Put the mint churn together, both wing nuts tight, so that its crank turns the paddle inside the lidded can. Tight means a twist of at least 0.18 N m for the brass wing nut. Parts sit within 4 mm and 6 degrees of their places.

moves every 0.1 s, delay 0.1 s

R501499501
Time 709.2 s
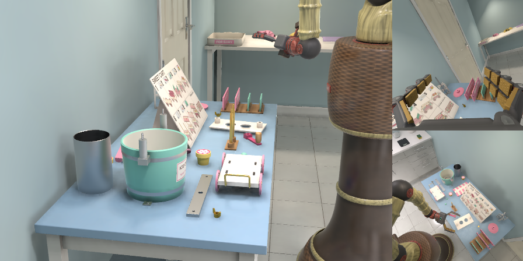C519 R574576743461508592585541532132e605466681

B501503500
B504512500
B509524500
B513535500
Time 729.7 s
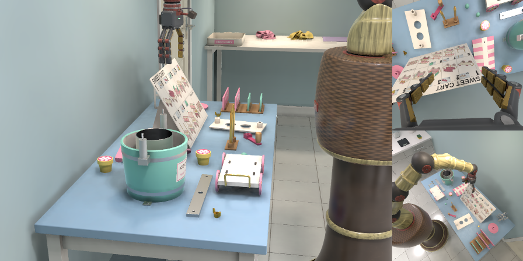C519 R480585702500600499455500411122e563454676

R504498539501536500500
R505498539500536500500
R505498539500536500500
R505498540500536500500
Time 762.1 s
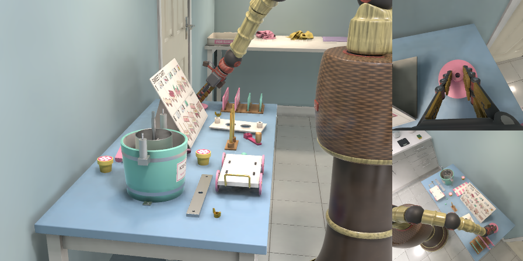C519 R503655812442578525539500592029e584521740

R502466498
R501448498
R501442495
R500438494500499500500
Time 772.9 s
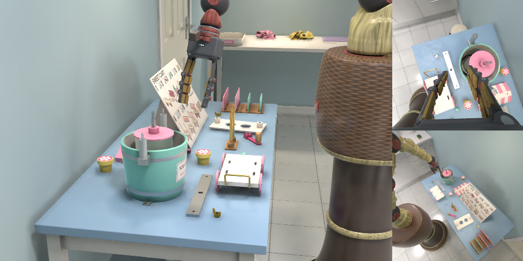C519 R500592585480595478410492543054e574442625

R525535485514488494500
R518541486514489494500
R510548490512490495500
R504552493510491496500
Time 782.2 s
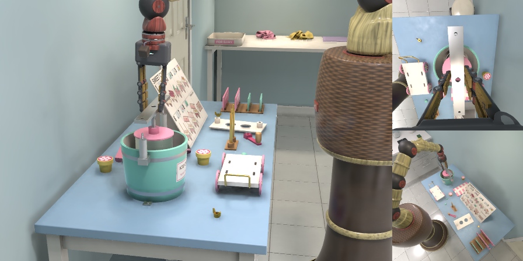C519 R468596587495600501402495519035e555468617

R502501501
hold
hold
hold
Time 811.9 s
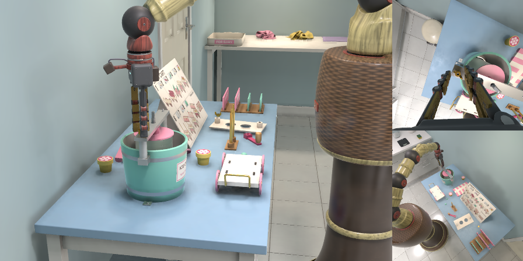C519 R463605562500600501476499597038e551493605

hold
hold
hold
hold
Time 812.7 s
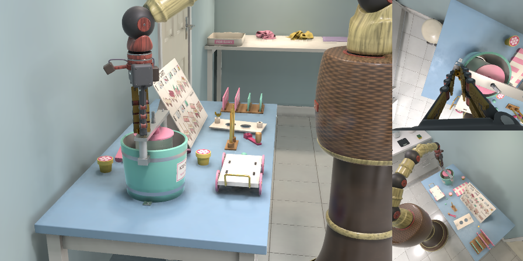C519 R463605562500600501476499597013e551493605

R501497501500552501500
R501497501500558501500
R501497501500558501500
R501497501500558500500
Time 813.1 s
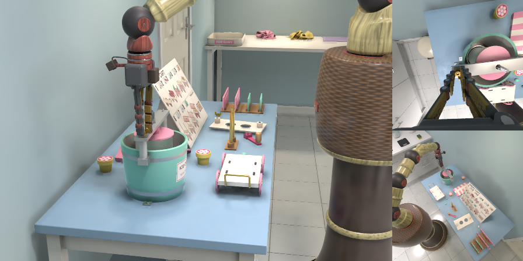C519 R463605562500600501537500593013e551493605

R502497502500559500500
R502497502500559500500
R502497502500559500500
R502497502500558501500
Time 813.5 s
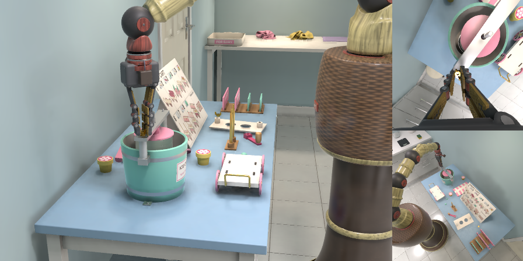C519 R463605562500600501594500535013e551493605

R502497502500558501500
R502497502500559500500
R502496502500559500500
R503496502500558500500
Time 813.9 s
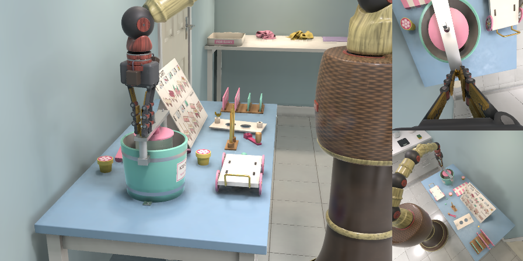C519 R463605562500600501589500454013e551493605

R503496502500558501500
R503496502500559501500
R503496502499559501500
R503496501499559500500
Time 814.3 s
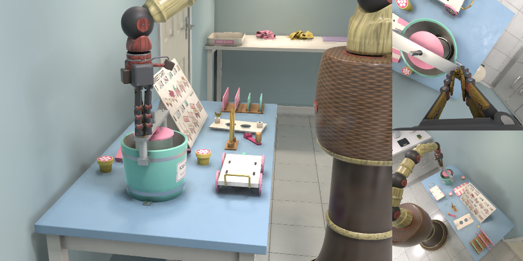C519 R463605562500600501526501403013e551493605

R503496501499558500500
R503496501500558500500
R503496501500559500500
R503496501500559501500
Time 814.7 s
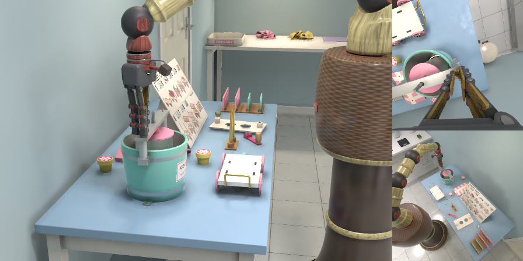C519 R463605562501600500446501416013e551493605

R503496501500559501500
R502496501500558501500
R502496501500558501500
R502496501500559501500
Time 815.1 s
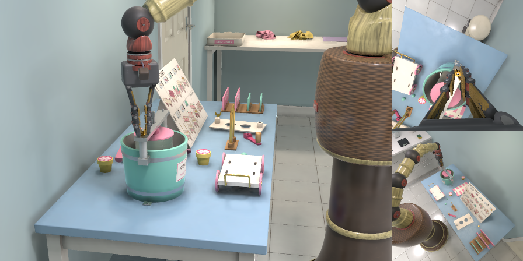C519 R463605562500600500401500484013e551493605

R502496501500559501500
R502496501500558501500
R502496501500546501500
R502496501500524500500
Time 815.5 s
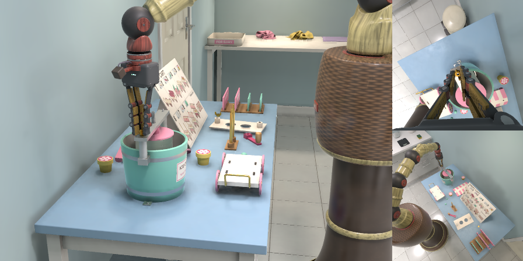C519 R463605562500600500422500563013e551493605

R502496501500507500500
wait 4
R502495501
hold
hold
R502495501500499500525
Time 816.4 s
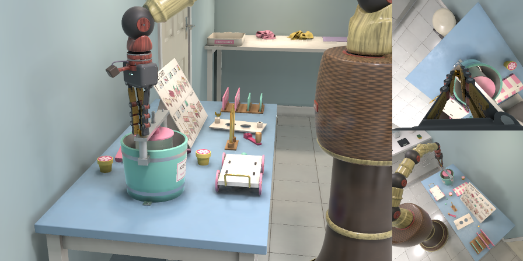C519 R463605562500600500437500578013e551493605

Re495507497
R502495501500498500500
R502495501500495500500
R503498502500486500500
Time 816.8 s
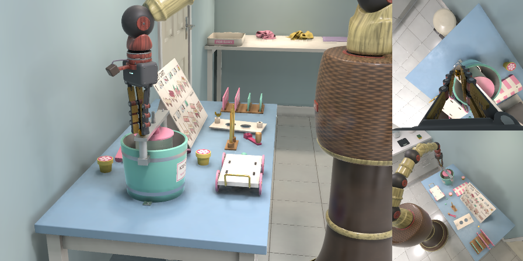C519 R463604561500600500435500576020e551492605

R502500502500476500500
R501499502500462500500
R501499502500451500500
R502498502500445500500
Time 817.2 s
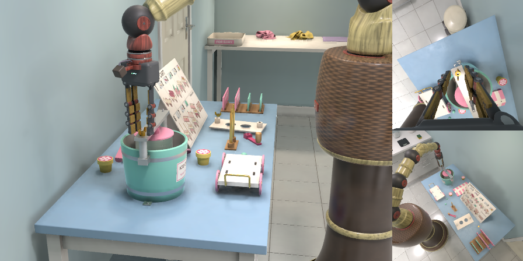C519 R463604562500600500410500543038e551492605

R503498502500444500500
R503497502500444500500
R502498502500444499500
R501498501500444499500
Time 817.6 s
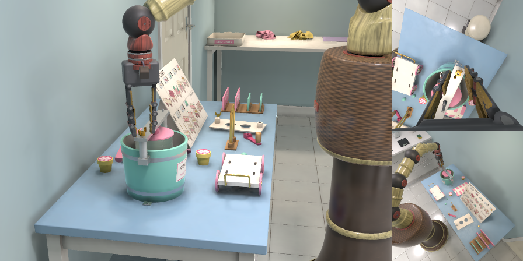C519 R464604562500600500406500466038e551491605

R501498501500444500500
R502498501500444500500
R502497502500444500500
R502498502500444500500
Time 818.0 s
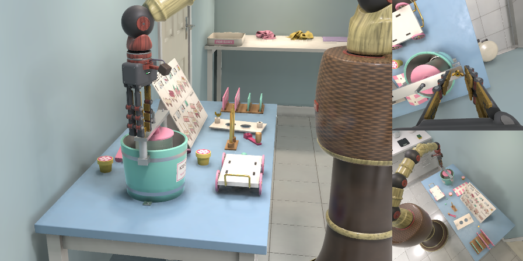C519 R463604562500600501459501409038e551492605

R501498502500444500500
R501498501500444500500
R501497501500444500500
R502498501500444499500
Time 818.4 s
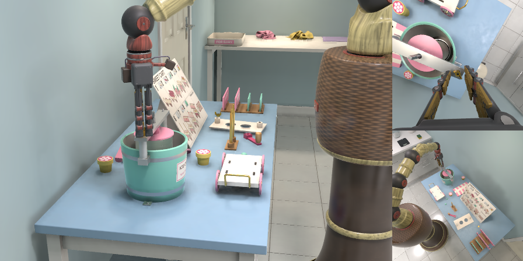C519 R463604562500600501537501407038e551492605

R502498501500444499500
R501498501500444500500
R501497501500445500500
R502498501500445500500
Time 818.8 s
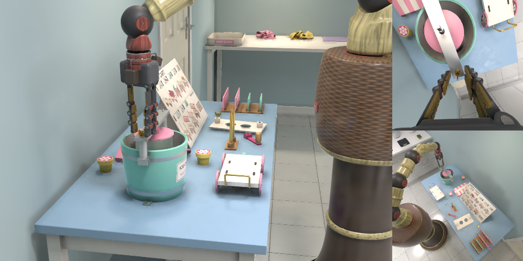C519 R463604562500600501593500462038e551493605

R502498501500444500500
R502498502500444500500
R502497501500444500500
R502497501499444500500
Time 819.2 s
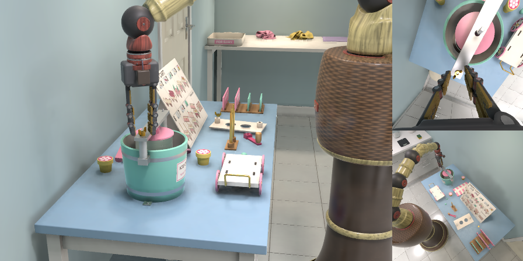C519 R463604562500600501592500540038e551493604

R502497501499444500500
R502498502500444500500
R502498501500444500500
R502498501500444500500
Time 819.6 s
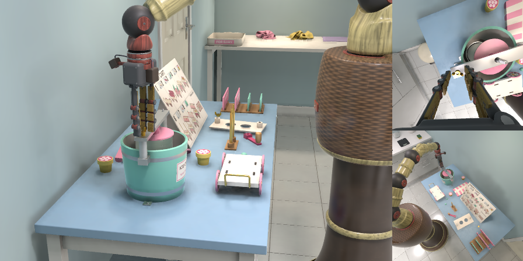C519 R463604562500600501535500594038e551492605

R502497501500448500500
R502497501500466500500
R502498501
R502498502500498500500
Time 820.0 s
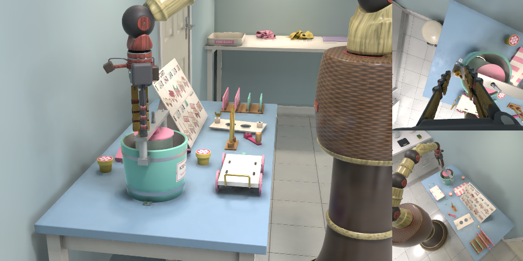C519 R463604561500600500476500597038e551492605

hold
R502498501500500500462
R502498501
hold
hold
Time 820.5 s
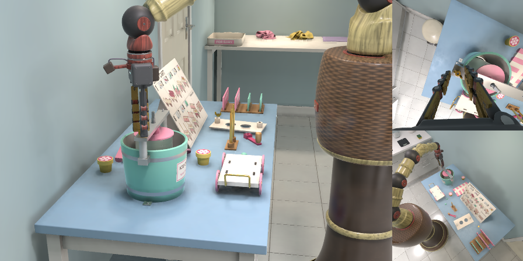C519 R463605562500600501476499597038e551492605

hold
hold
hold
hold
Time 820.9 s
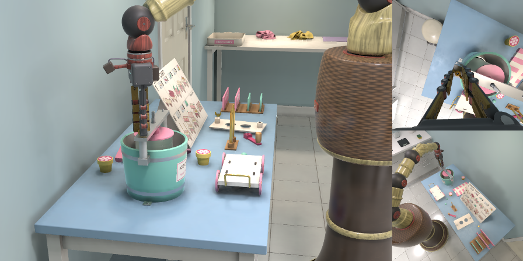C519 R463604562500600501476499597021e551492605

hold
hold
R501497501500504500500
R501497501500524501500
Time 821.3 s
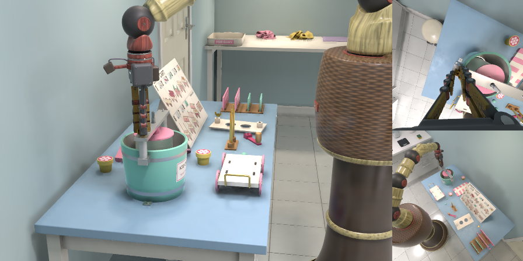C519 R463605562500600501476499597014e551492605

R501497501500545501500
R501497501500556501500
R501497501499558500500
R501497501500558501500
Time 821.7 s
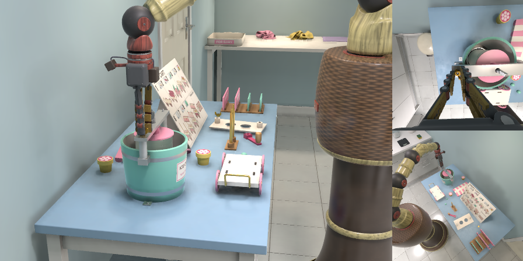C519 R463605562500600501528499596013e551493605

R501497502500558501500
R501497502500559501500
R501497502500559500500
R502497502500559500500
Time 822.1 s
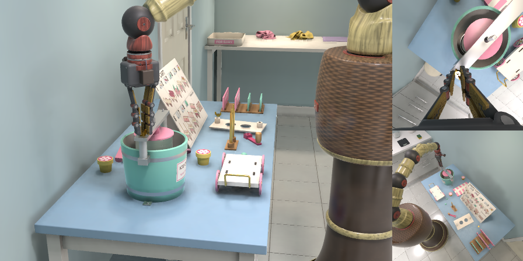C519 R463605561500600501590500544013e551493605

R502497502500558501500
R502497502500558501500
R502497502500559500500
R502497502500559500500
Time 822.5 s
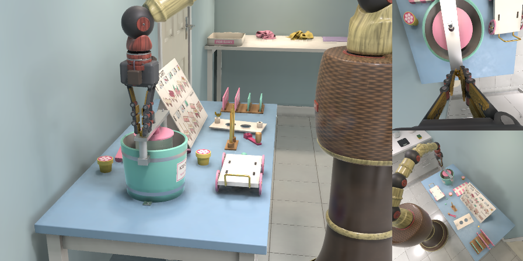C519 R463605562500600501593500463013e551493605

R503497502500559501500
R503497502500558501500
R503497502499558501500
R503497502499559500500
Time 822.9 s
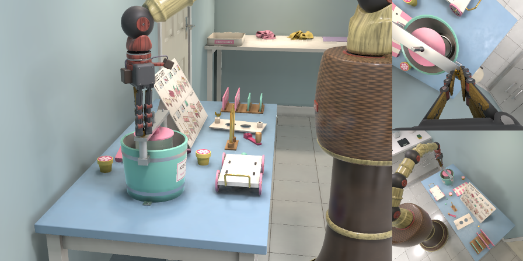C519 R463605562500600501535501406013e551493605

R503497502500559500500
R503497501500558500500
R503497501500558500500
R503497501500559500500
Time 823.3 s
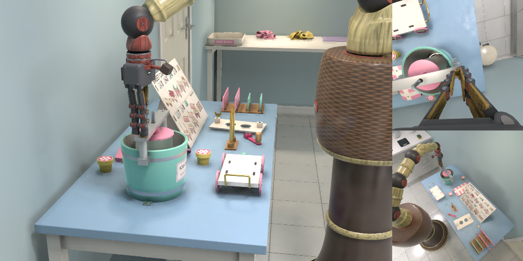C519 R463605562500600501454501411013e551493605

R503496501500559501500
R503496501500559501500
R502496501500558501500
R502496501500558500500
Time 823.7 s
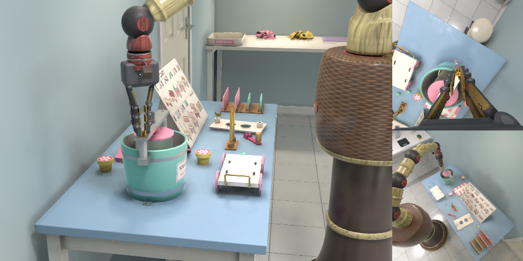C519 R463605562500600501403500475013e551492605

R502496501500559501500
R502496501500559501500
R502496501500555501500
R502496501500535500500
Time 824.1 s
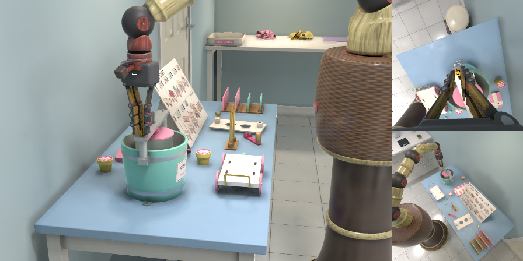C519 R463605562500600500416500555013e551492605

R502496501500514500500
hold
hold
R502496501500499500525
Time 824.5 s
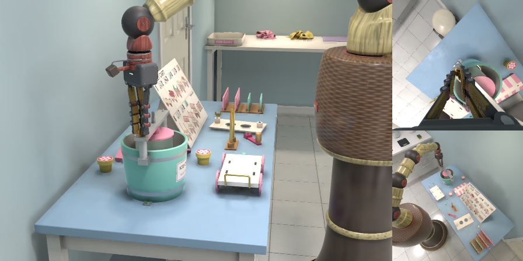C519 R463605562500600500438500578013e551492605

Re495508498
R502496501500498501500
R502497501500495500500
R502499502500486500500
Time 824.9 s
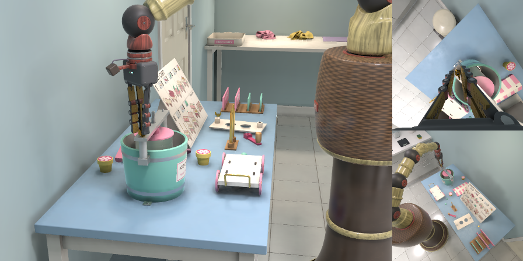C519 R463604561500600500436499577023e551491605

R501500502500475500500
R502499502500462500500
R503498502500451499500
R502497502500445500500
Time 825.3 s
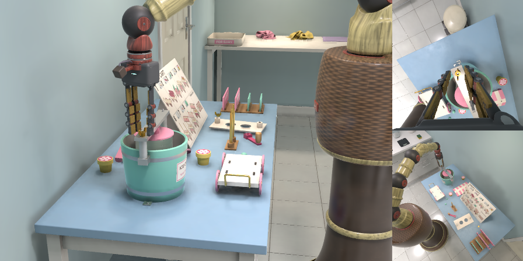C519 R463605562500600500410500544038e551492605

R502497502500444500500
R502498502500444500500
R502498501500444499500
R501498501500444499500
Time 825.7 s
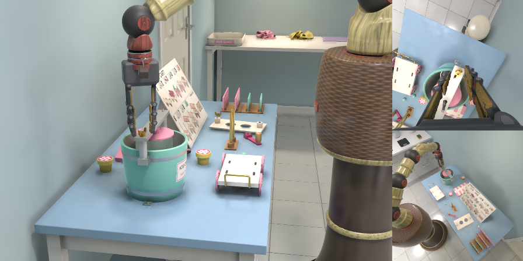C519 R463604562500600500406500466038e551492605

R501498501500444500500
R502498502500444500500
R502498502500444500500
R502498502500445500500
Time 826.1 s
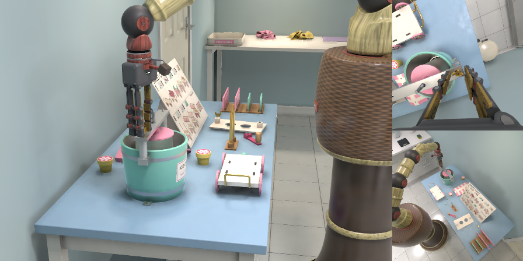C519 R463604562500600501459501409038e551492605

R501498502500445500500
R502498501500444499500
R502498501500447499500
R501498501500466500500
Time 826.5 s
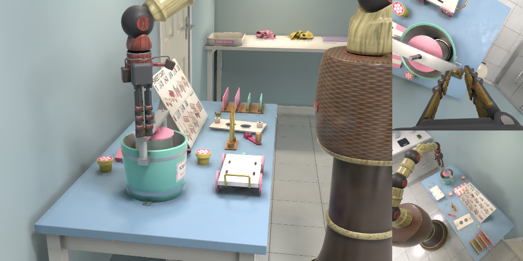C519 R463604562501600501536501407038e551492605

hold
R502497501500498500500
hold
hold
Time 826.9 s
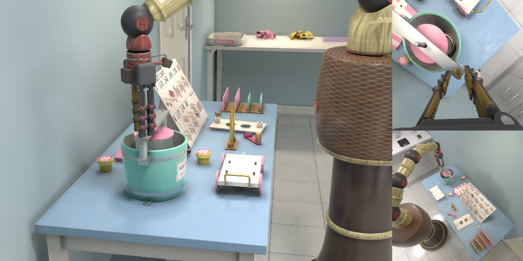C519 R463604562501600501555500416038e551493605

hold
hold
R502499502
R502500502
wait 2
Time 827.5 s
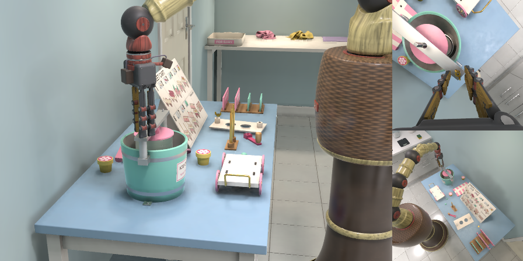C519 R463605562501600501554500416038e551493605

hold
R501497502500500501462
hold
R502498501
hold
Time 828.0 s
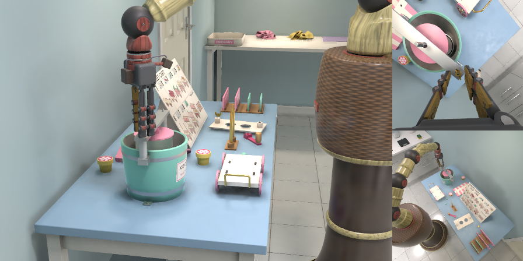C519 R463605562500600501554501416038e551493605

R502498501
hold
hold
hold
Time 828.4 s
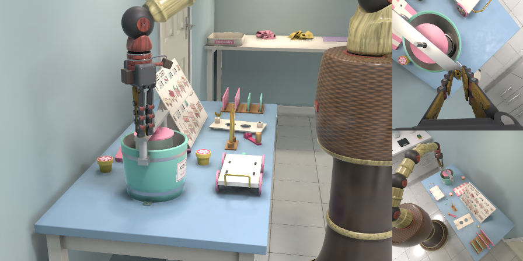C519 R463605562500600501554501416019e551493605

hold
hold
R502497502499511500500
R502497502499530500500
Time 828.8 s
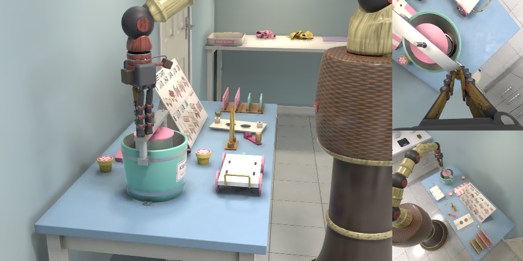C519 R463605562500600501554501416013e551493605

R502497502500545500500
R502497502500550500500
R502497502500551500500
R502497502500551500500
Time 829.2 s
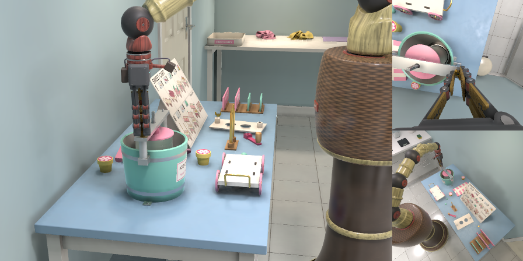C519 R463605562501600501494501400013e551493605

R502497502500551501500
R502497502500551501500
R502497502500541501500
R502497502500522500500
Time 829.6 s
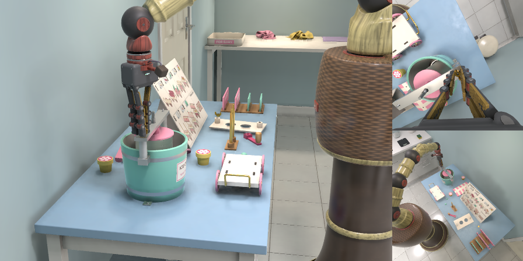C519 R463605562500600500431501427015e551492605

hold
hold
R503498503500501500521
hold
hold
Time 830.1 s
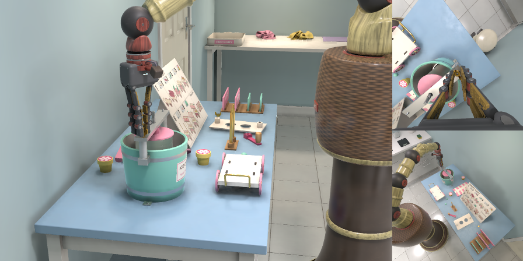C519 R463605562501600500424501435016e551493605

hold
hold
R501498500
hold
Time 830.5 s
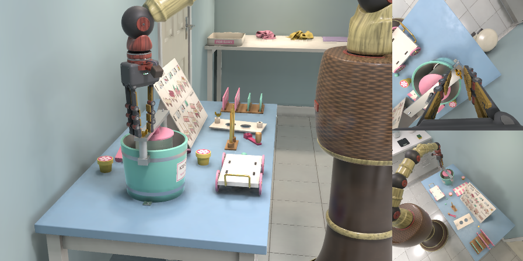C519 R463605562501600500423501436037e551493605

hold
hold
hold
R502485502
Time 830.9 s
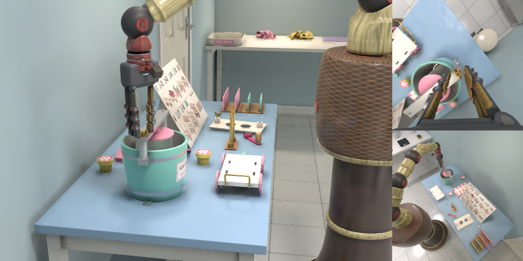C519 R463605562501600501423501436038e551493605

R503473505
R506468517
R511474532500501500500
R514480545
